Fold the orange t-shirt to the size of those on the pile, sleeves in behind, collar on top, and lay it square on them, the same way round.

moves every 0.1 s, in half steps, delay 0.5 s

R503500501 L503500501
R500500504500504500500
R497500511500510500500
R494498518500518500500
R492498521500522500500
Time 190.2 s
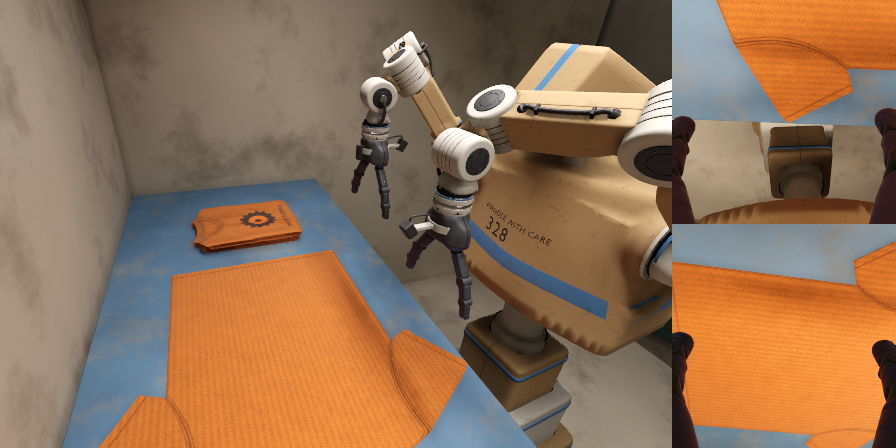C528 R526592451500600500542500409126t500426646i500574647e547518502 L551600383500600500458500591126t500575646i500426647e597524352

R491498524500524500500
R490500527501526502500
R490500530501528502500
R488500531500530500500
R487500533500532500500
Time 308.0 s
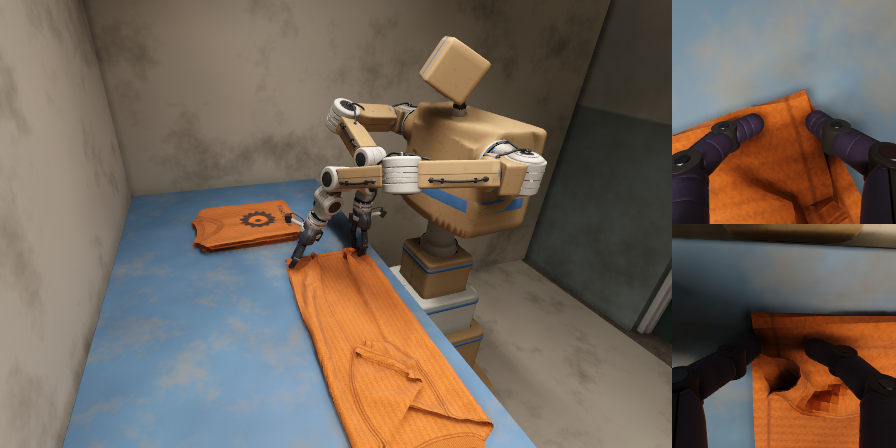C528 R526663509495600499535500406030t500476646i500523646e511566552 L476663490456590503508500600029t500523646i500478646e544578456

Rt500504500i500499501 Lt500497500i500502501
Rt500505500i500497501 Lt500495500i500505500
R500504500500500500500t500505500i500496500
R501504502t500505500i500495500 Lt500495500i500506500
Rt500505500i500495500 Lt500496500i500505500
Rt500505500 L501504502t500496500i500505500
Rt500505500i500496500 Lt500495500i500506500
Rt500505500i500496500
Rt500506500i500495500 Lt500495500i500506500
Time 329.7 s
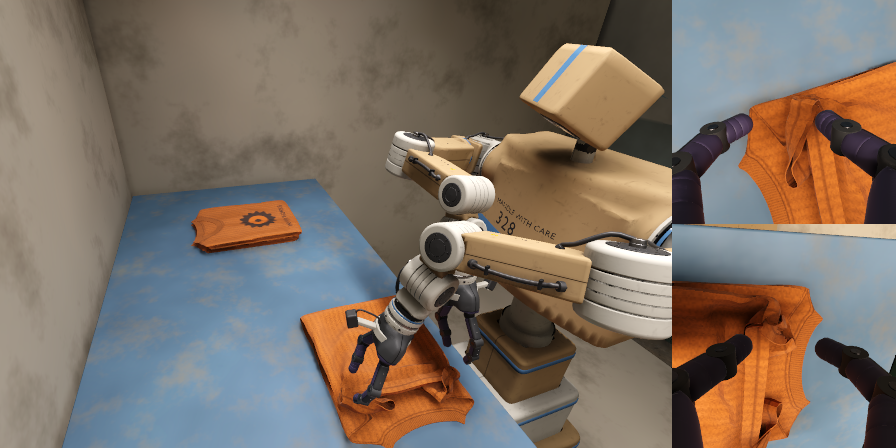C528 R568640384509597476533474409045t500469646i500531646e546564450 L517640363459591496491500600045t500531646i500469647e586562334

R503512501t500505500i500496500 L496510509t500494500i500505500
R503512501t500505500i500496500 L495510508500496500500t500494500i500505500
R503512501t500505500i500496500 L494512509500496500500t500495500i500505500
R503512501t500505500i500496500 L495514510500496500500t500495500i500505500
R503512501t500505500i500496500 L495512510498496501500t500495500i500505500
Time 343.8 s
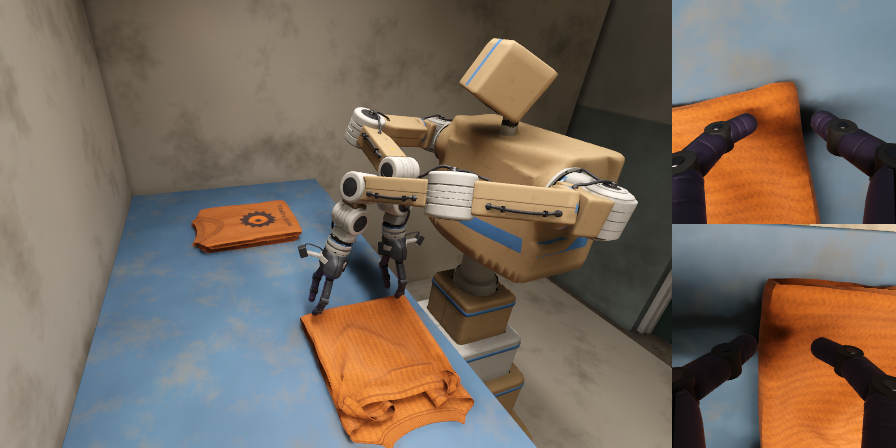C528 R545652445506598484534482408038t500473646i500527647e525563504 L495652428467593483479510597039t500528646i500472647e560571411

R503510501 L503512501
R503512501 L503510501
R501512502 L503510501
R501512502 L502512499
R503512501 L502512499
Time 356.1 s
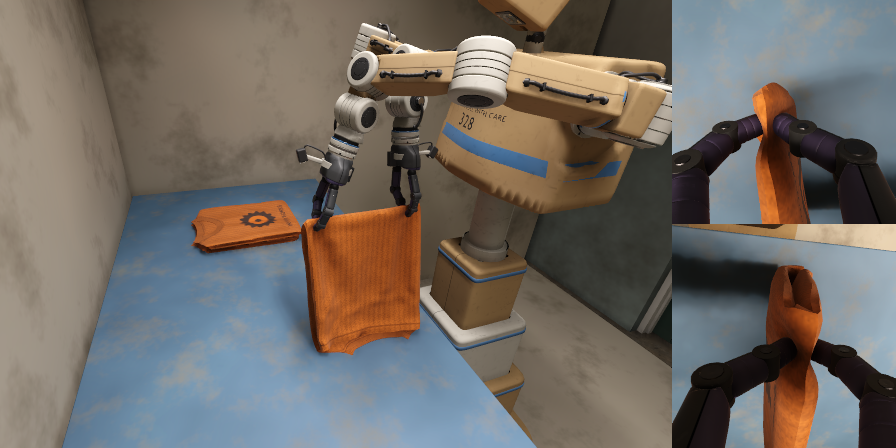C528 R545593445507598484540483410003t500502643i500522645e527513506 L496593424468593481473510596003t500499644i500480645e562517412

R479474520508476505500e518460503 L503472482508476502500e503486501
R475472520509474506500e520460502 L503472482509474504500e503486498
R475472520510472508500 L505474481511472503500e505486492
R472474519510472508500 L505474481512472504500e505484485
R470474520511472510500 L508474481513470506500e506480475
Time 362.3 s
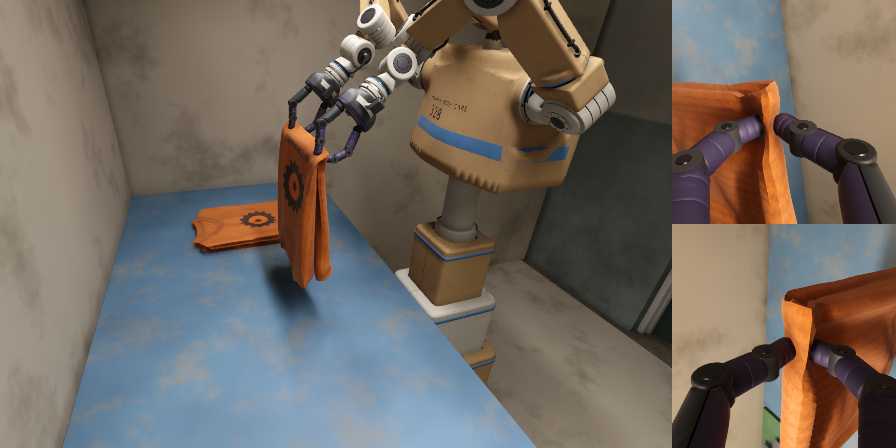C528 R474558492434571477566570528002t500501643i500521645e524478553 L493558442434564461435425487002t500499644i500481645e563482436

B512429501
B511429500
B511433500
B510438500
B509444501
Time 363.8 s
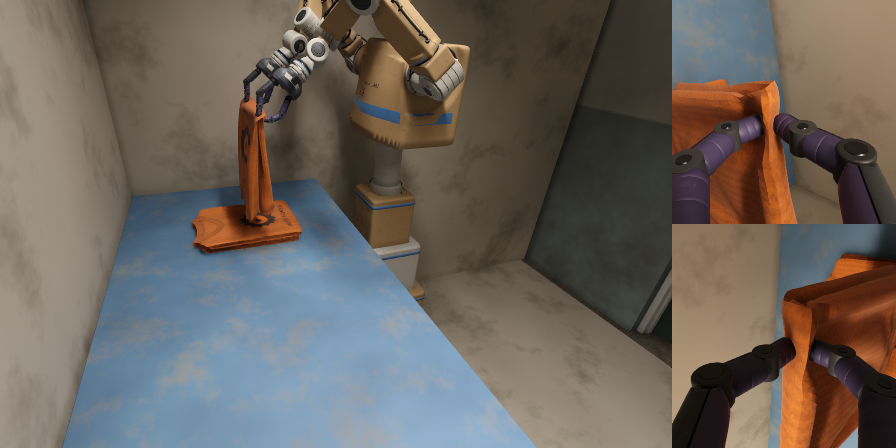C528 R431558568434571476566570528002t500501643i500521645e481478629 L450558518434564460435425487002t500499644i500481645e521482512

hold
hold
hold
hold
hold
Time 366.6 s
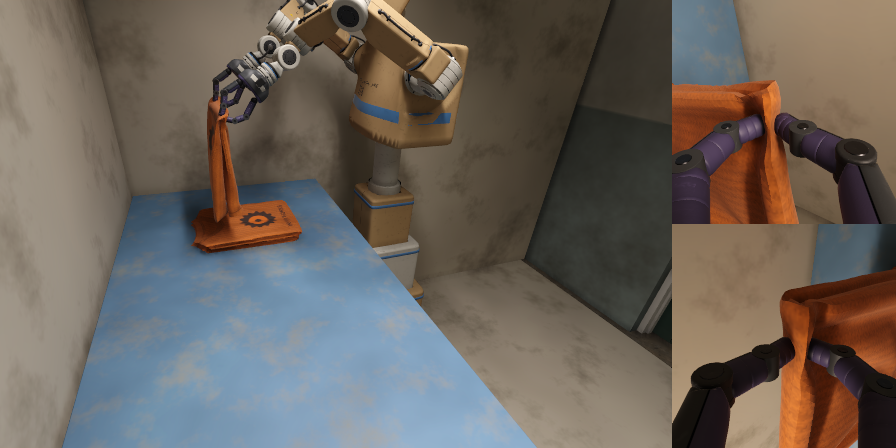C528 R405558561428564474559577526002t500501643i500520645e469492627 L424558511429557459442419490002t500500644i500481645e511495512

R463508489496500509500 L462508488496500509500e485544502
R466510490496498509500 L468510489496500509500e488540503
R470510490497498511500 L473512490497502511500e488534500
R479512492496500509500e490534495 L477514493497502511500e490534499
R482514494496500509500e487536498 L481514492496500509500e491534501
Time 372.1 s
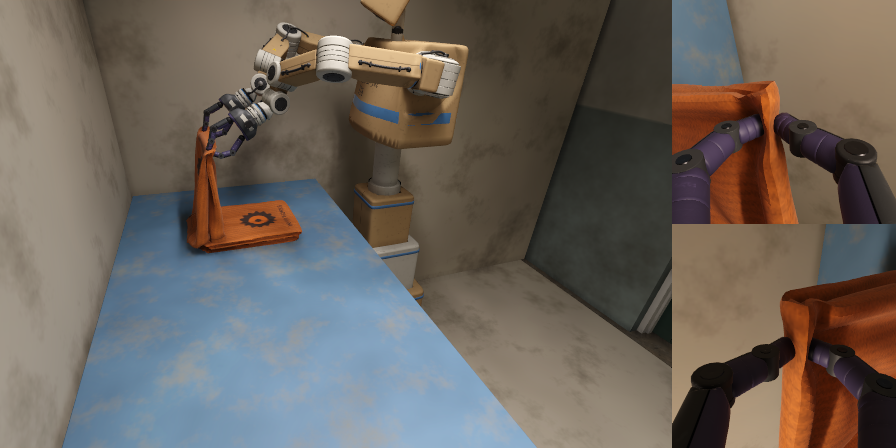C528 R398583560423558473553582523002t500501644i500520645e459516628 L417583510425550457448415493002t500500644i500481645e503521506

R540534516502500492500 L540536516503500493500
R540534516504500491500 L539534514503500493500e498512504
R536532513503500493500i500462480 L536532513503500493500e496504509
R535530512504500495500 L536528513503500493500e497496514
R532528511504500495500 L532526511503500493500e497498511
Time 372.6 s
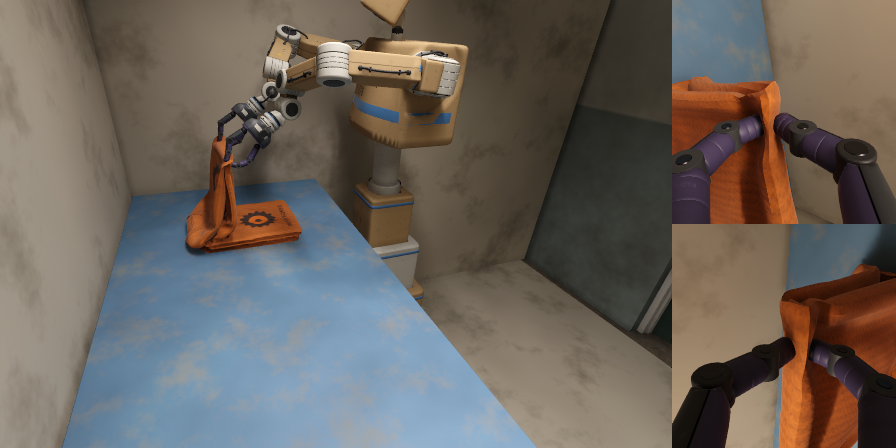C528 R409593564428564474559577526002t500501644i500520645e458518629 L428593515429557458441420490002t500499644i500481645e503526505

R527524510501500495500 L528524509e498498513
R518514506 L518514506e497498511
Lt500477484e499498505
Ri500462479
hold
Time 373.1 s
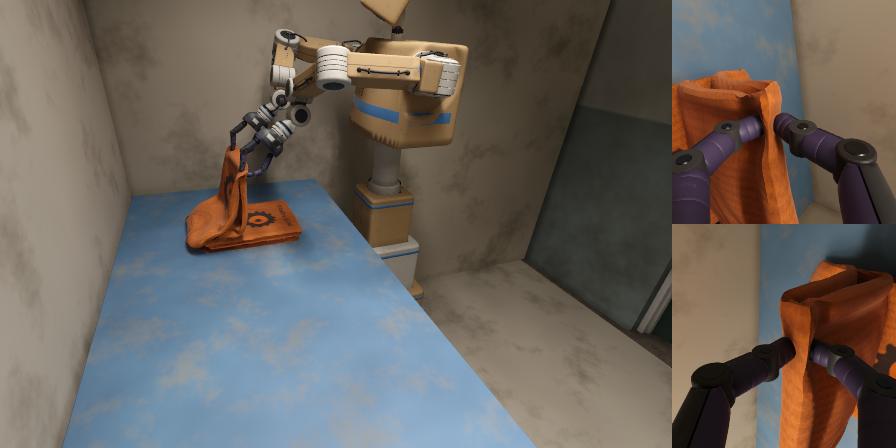C528 R417601567431569476563573527002t500501643i500520645e458521629 L436600518432561460437423488002t500499644i500481645e503527506

R503498501 L503498501499500498500
hold
hold
hold
hold
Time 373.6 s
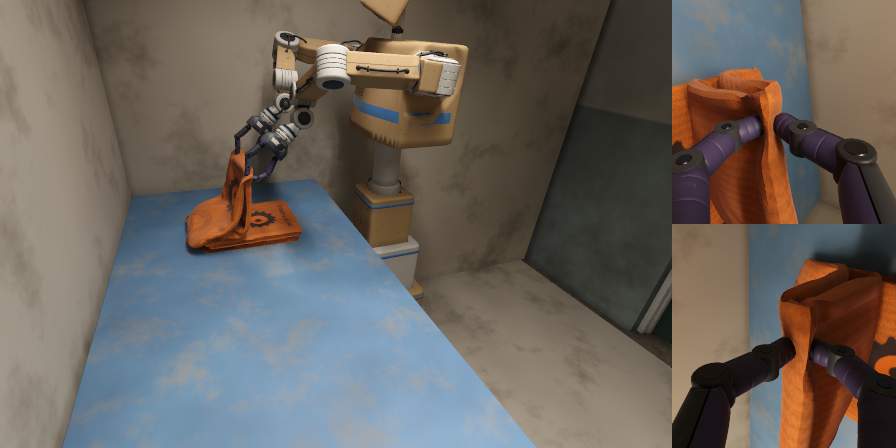C528 R420603568433570476564571527002t500501643i500520646e457522628 L439603518433563460436424488002t500499644i500481645e502526508

hold
R500498500 L500500500 B499500500
R497498499 L499500498 B498500500
R495498499 L495500496 B496500500
R492500498 L492498495 B494500500
R488500496 L488498496 B492499500
R487498494 L485498495 B491499500
R481498492 L481498492 B489500501
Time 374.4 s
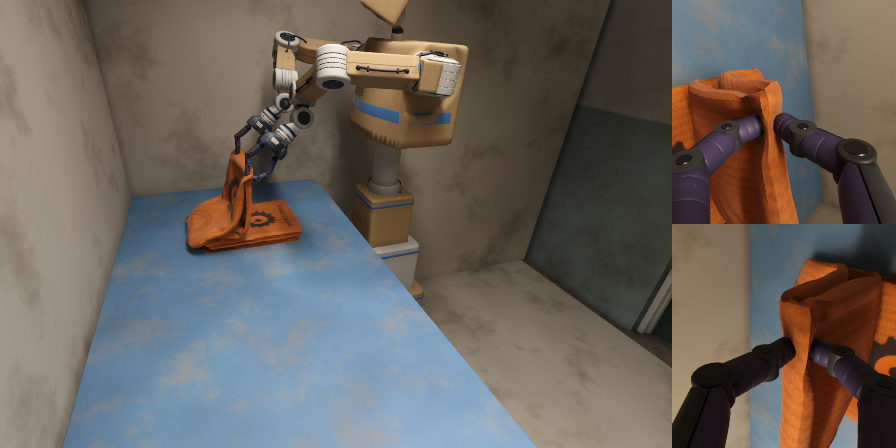C528 R420603568433570476565571527002t500501643i500520646e458522629 L439603518433563460436424488002t500499644i500481645e503526509

R479498492 L480498491 B487500501
R478498490 L478498490 B486500500
R476498491 L476498491 B485499500
R473500490 L473500490 B484499500
R472498489 L471500487 B483499501
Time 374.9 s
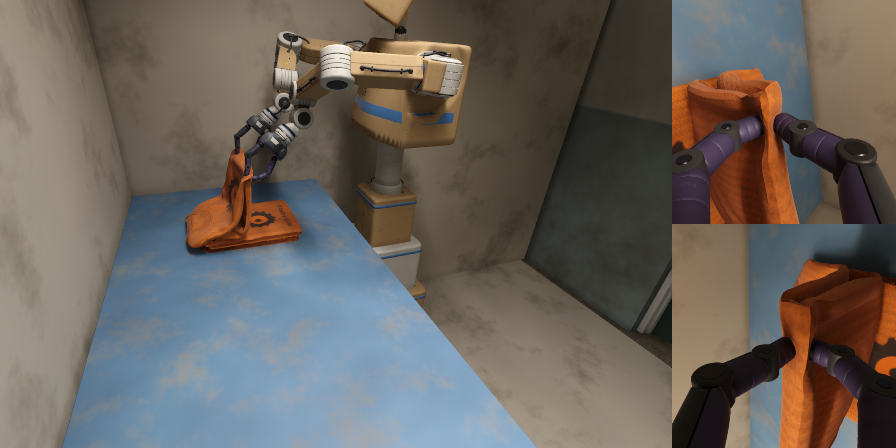C528 R420603569433570476565571527002t500501643i500520646e460523630 L439603519433563460436424488002t500499644i500481645e505527510

R472498489 L472498489 B483500501
R472498489 L471498487 B483500501
R470498490 L469498488 B483500500
R470498490 L470498490 B483499500
R470500490 L470498490 B483499500
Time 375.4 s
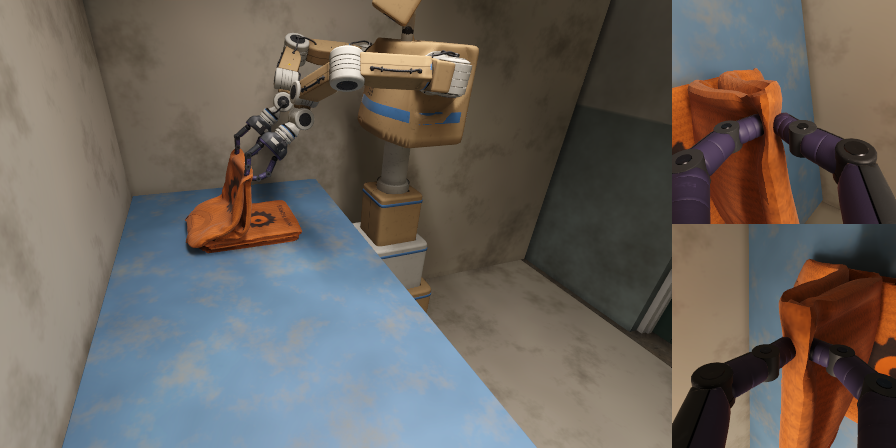C528 R420603569433570476565571527002t500501643i500520646e469524632 L439603519433563460436424488002t500499644i500481645e514527513

R472498489 L472498489 B483499501
R475498489 L475498489 B485500501
R475498489 L476500491 B485500501
R479498492 L478498490 B486500500
R480498494 L480498491 B487499500
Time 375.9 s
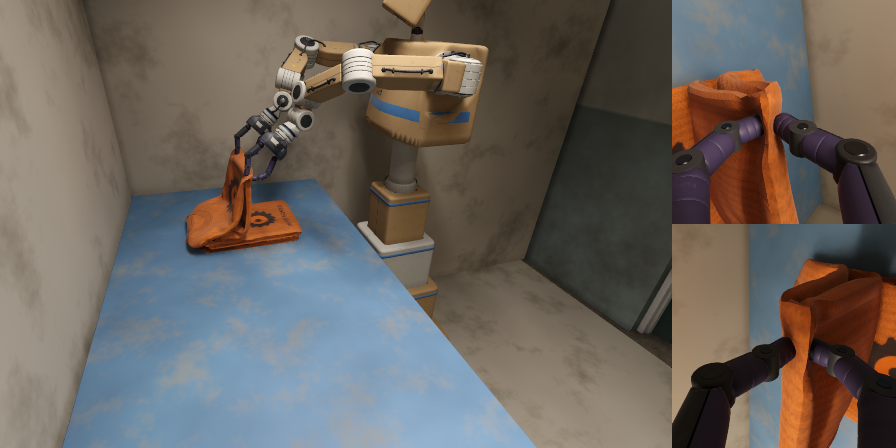C528 R420603568433570476565571528002t500501643i500520646e478526632 L439603518434563460436424488002t500499644i500481645e522529518

R482498494 L482498494 B489499500
R484500493 L482500494 B490500500
R488498496 L487498494 B492500500
R492496495 L492498495 B494500500
R495498499 L496500498 B496500500
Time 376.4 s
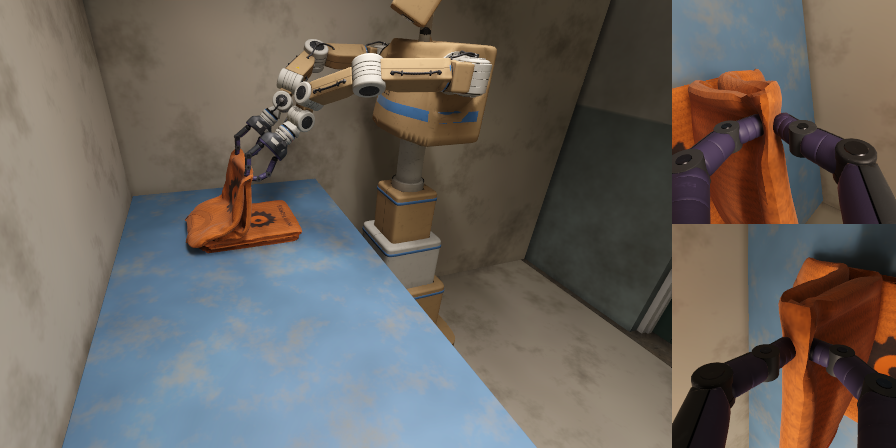C528 R420603568433570476564571528002t500501643i500520646e486529631 L439603518434563460436424488002t500499644i500481645e529532524

R497500499 B497500500
L502496499
hold
hold
hold
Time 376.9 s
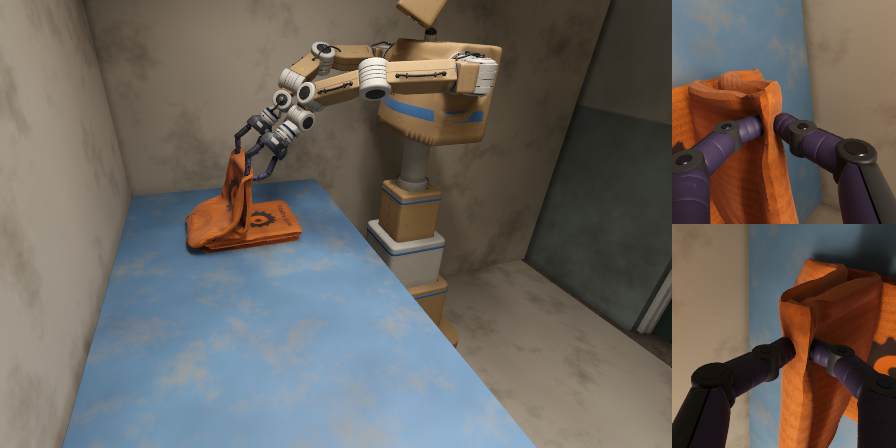C528 R420603568433570476564571528002t500501643i500520646e491531630 L439603519434563460436424488002t500499644i500481645e532535529

hold
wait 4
R511506503 L511508503
R518514506499500503500 L518516506501500502500
R524520509 L523522507500502504500e503512475
R527524510499500503500 L526522508e504512472
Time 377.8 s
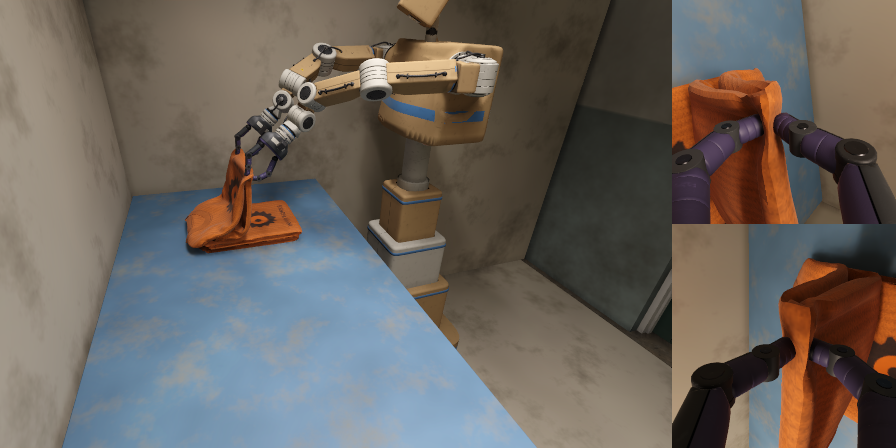C528 R420603569433570476564571528002t500501643i500520646e492531630 L439603519433563460436424488002t500499644i500481645e532535529

R530526510499500503500 L528526509499500503500
R530528510498500504500 L530528510499500503500
R531532512498500504500 L533532513499500505500
R532532514500500504500 L532532511
R535534512500500504500 L534534510498500504500
R535536512499500505500 L535536512498500504500
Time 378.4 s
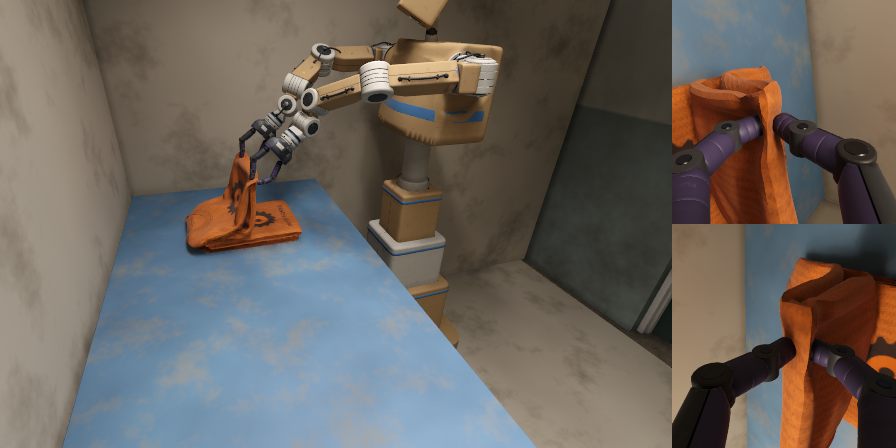C528 R424608570432569475563573527002t500501643i500520646e490532633 L443608520432561460437423488002t500499644i500481645e533537524

R535536512 L536536513499500505500
R536538513498500504500 L536538513499500505500
R536538513499500505500 L535538512499500505500e508534493
R536540513499500505500 L535538512499500505500e510540497
R535538512499500505500e502538511 L535538512e509536499
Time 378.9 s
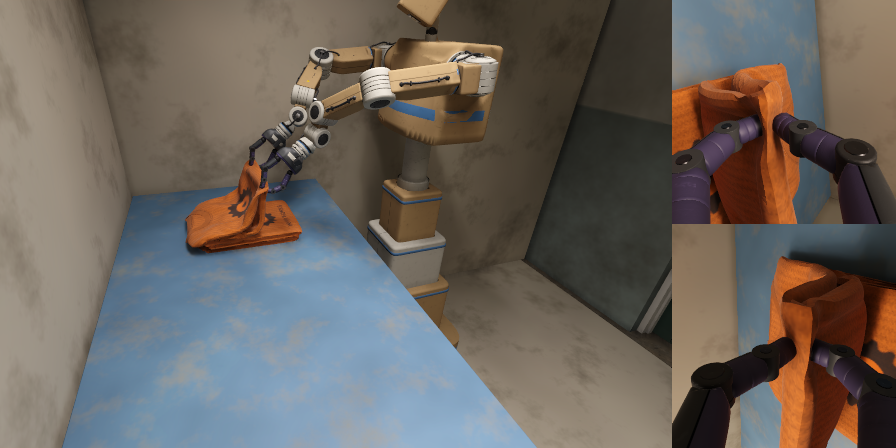C528 R432616573429566475560575526002t500501643i500520646e489537635 L451616523430558459440421490002t500499644i500481645e534541521

R533538513499500505500 L535538512498500504500
R532536514499500505500 L533536513497500507500
R532536511499500505500 L533536513
R532536511499500505500 L532538511499500505500
R531534512498500504500 L530534510499500505500
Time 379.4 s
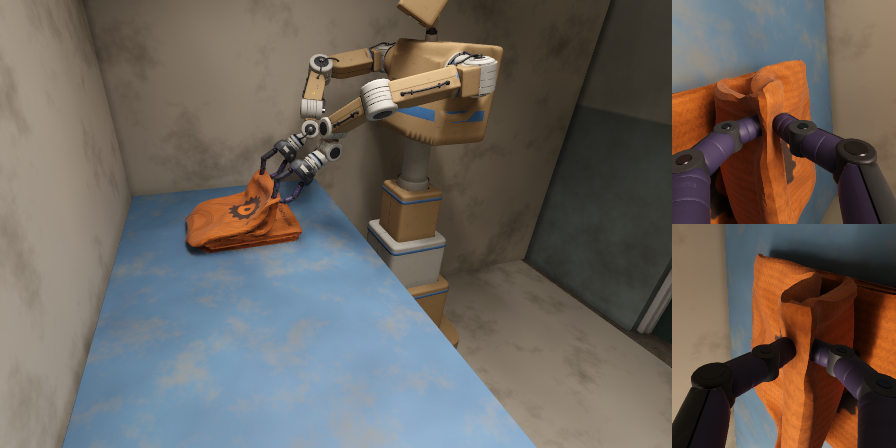C528 R441626576426562474557578525002t500501644i500520645e490544637 L460626526427555459444418490002t500499644i500481645e536550520

R530532510498500504500 L528534511499500505500
R528532511499500505500 L528532511498500504500
R527530510499500505500 L527530510498500504500e514532503
R524528509498498504500 L524528509
R520526506498498504500 L523526507499500503500
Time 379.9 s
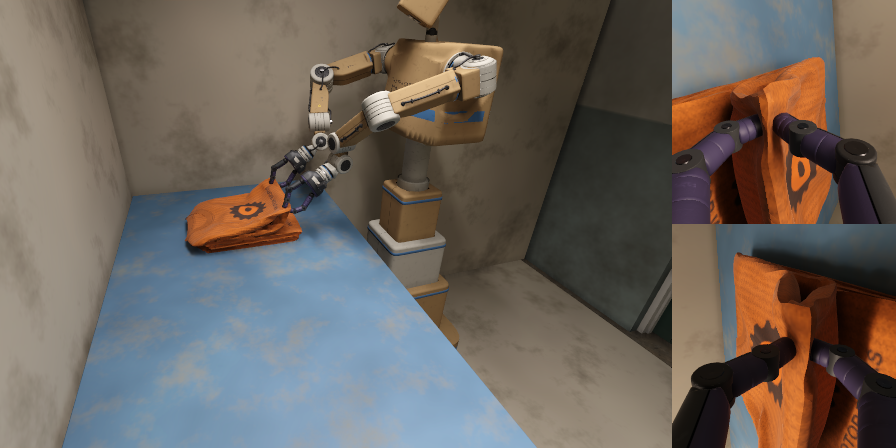C528 R448636579424559473554581524002t500501644i500520645e491552637 L467636529425551458447415492002t500500644i500481645e538557522

R519524508 L521524508500500504500
R518520506499500503500 L518520506500500504500
R518516506499500503500 L515516505499500503500
R511510503 L509510504
hold
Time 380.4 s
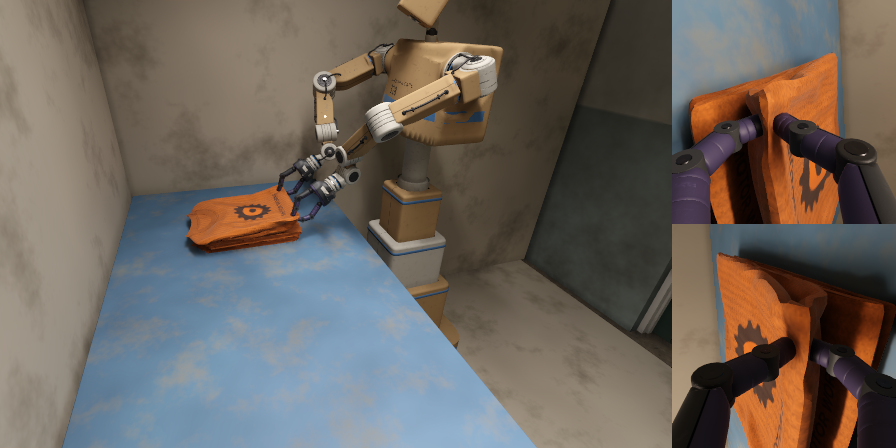C528 R455644581422556472551583522002t500501644i500520645e494558636 L474644531424548457450414493002t500500644i500481645e541565524

hold
L503498501
hold
hold
hold
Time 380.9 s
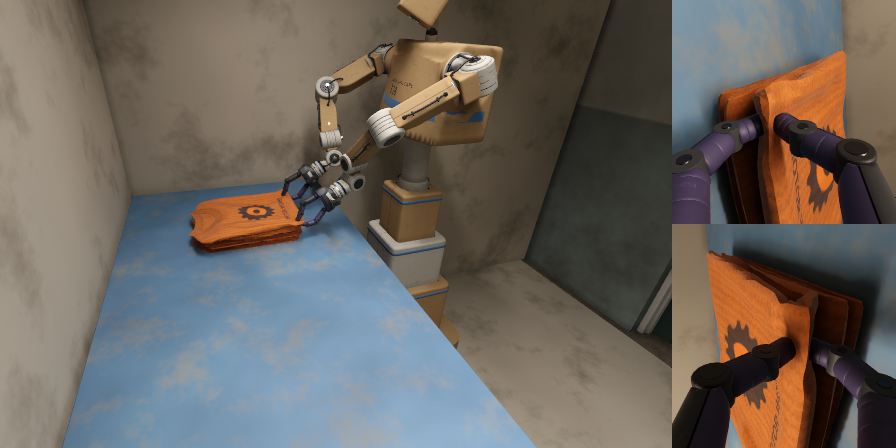C528 R458648582421554471549584522002t500501644i500520645e496561635 L477648532422546457452413493002t500500644i500481645e542568526

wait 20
R504500502501500502500 L504500502498500501500
R505502504499500503500 L505502501498500504500
R507504503499500503500 L507504503
R507504503499500505500 L507504503498500504500
R507504503 L507504503
R507502503499500503500 L507502503499500503500
hold
L503500501
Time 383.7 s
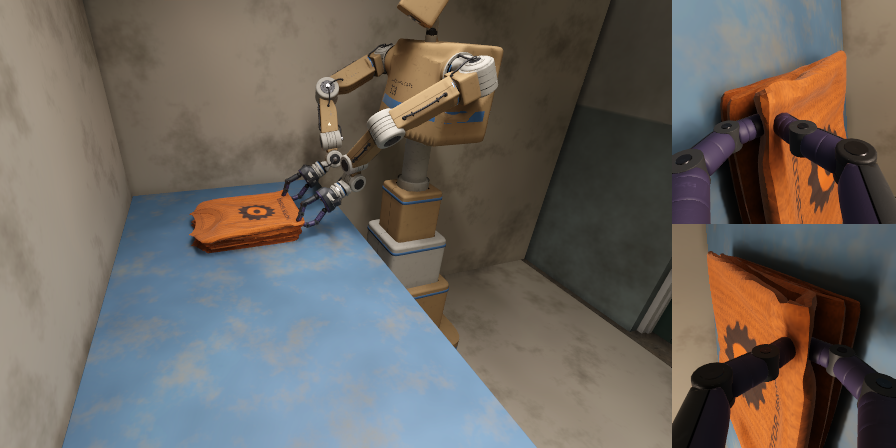C528 R458649582420553471549585522002t500501644i500520645e497562635 L477649532422545456453412494002t500500644i500481645e543569527

hold
hold
hold
hold
Rt500519487i500465482 Lt500480486i500533483
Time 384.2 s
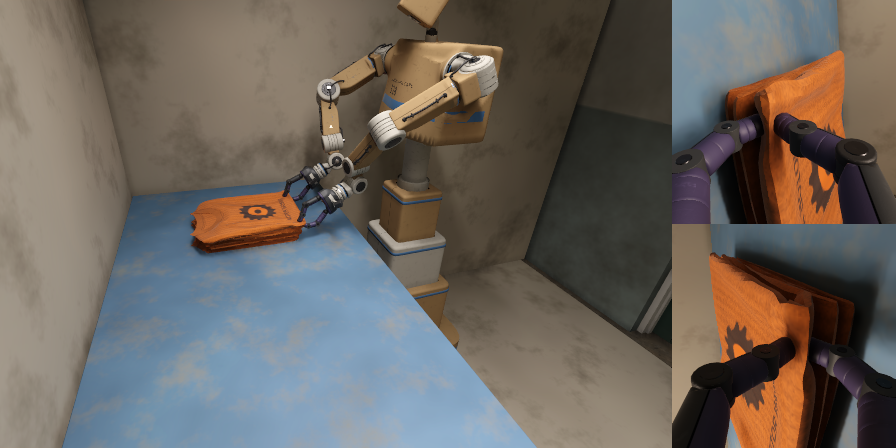C528 R459649583419551471547586521002t500501644i500520645e497563634 L478650533421543456455411495002t500500644i500481645e543570528

Rt500502496i500479492 Lt500497496i500519493
Rt500480502i500500499 Lt500520501i500499500
Rt500475502i500510501 Lt500524502i500489502
Rt500472502i500514502 Lt500527501i500485502
Rt500483501i500511502 Lt500516501i500489502
Rt500494500i500504501 Lt500506500i500496501
hold
Rt500502500
Lt500499500
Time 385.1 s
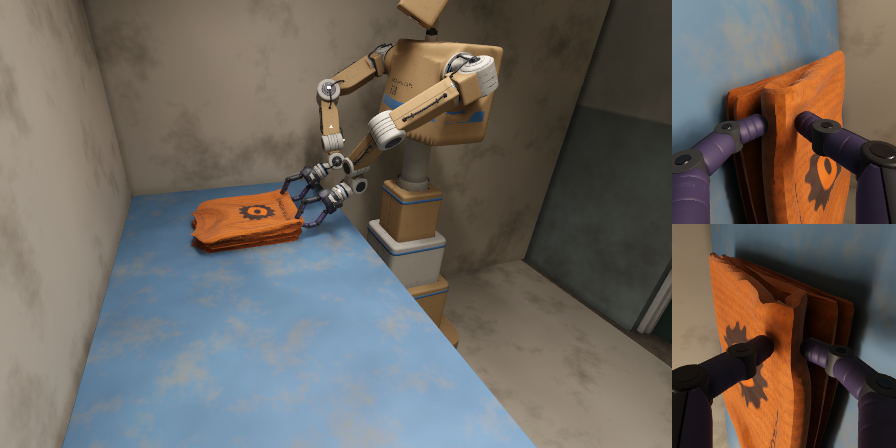C528 R459649583419551471547586521033t500476646i500525646e497563634 L478650533421543456455411495033t500524646i500475646e544570528

hold
Li500498500
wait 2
R504500502 L504500502
R507500503 L507500503i500498501
R511500503499500498500 L510498505502500499500
R514498503501500497500 L514498503501500497500
R515498505502500496500 L515498502502500496500i500501500
R518498506502500496500 L518498506502500496500
R520498506501502495500 L519498508502500496500
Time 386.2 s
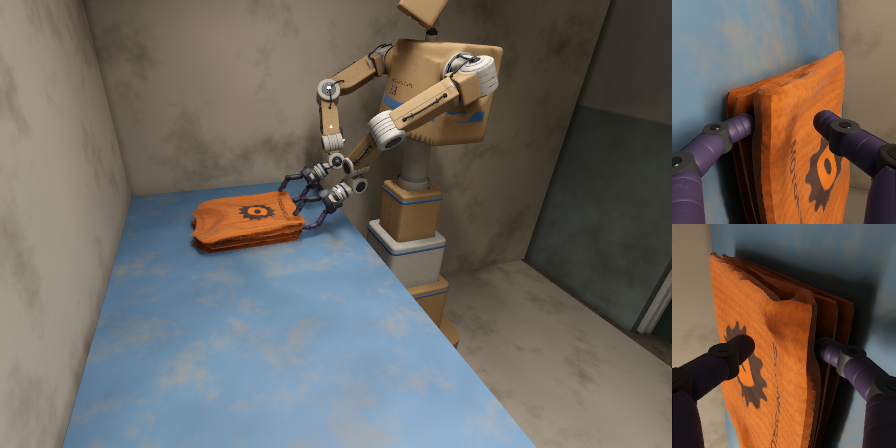C528 R459649583419551471547586521042t500471646i500529647e497563634 L478650533421543456455411495042t500530646i500471646e544570528

R523498507501502495500 L521498508501500495500
R521498508501500495500 L523498507501500495500
R521498508 L523498507
R521498508502500496500 L523498507501500497500
R523498507502500496500 L523498507501500495500
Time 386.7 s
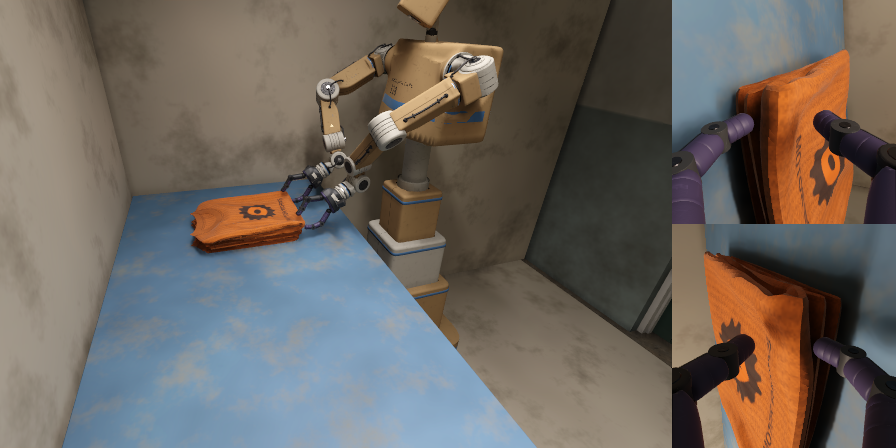C528 R463649584421554472549584522042t500471646i500529647e496563636 L482649534422546457452412493042t500530646i500470647e544570525

R520496506501500497500 L521496508
R519496508501500497500 L519496508501500497500
R515498505 L513498506
hold
hold
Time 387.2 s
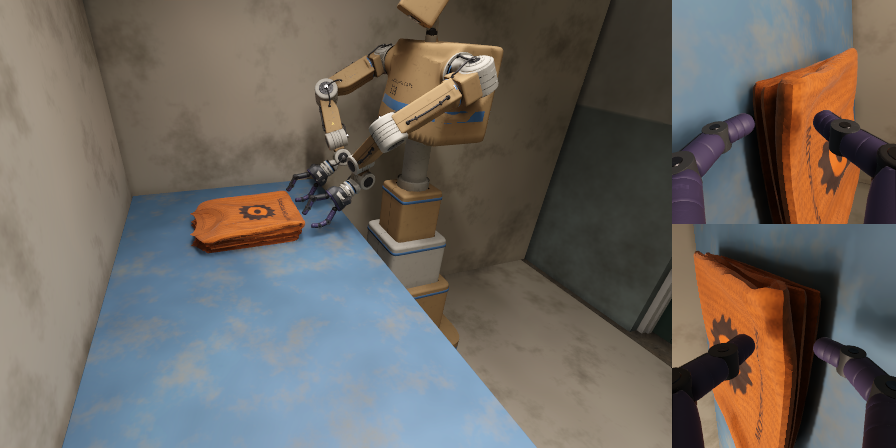C528 R468649586423558473553582523042t500471646i500529647e496563639 L487649536424549458449415492042t500530646i500471647e545571522

hold
hold
hold
R503500501
hold
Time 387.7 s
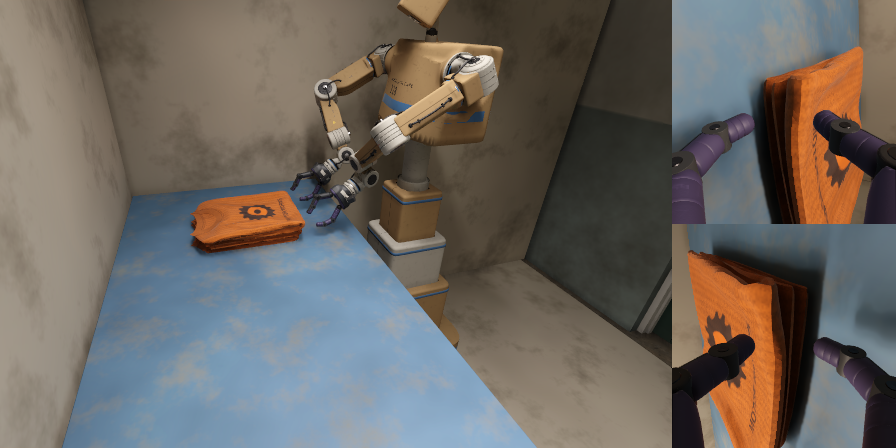C528 R471649587424559473554581524042t500471646i500529647e495564640 L490649537425551458447416492042t500530646i500471647e545571521

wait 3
L503500501e496494512
Le490490530
Le485486542
Le484484547
Le486484543
R502500499e504492479
Re508484460 L502498499
Re512478451
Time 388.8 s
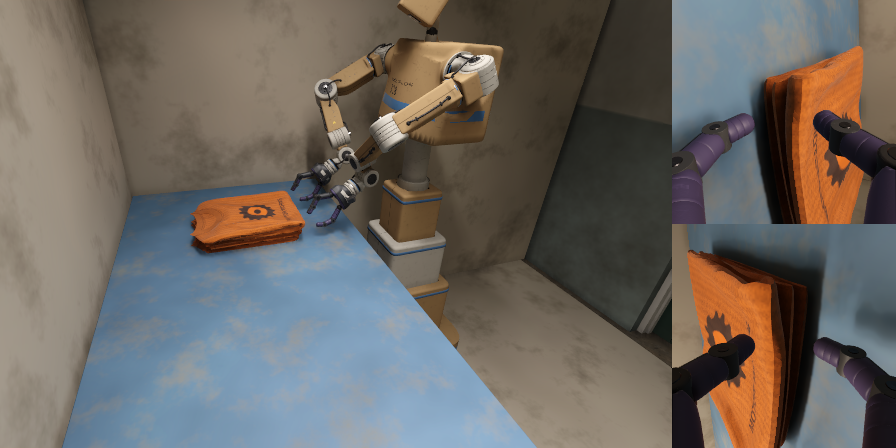C528 R471649587424559473554581524042t500471646i500529647e496564640 L490649537425551458447416492042t500530646i500471647e544570526

Re515480451
R501498502t500495500i500504500e518480449 Lt500505500i500496499
R502490503502502496500t500483500i500516500 L505490501502500496500t500517500i500484499
R504476502t500472500i500527500 L507476500504500495500t500528500i500472500
R507468503503502493500t500466500i500535500 L504466500506500494500t500534500i500465500
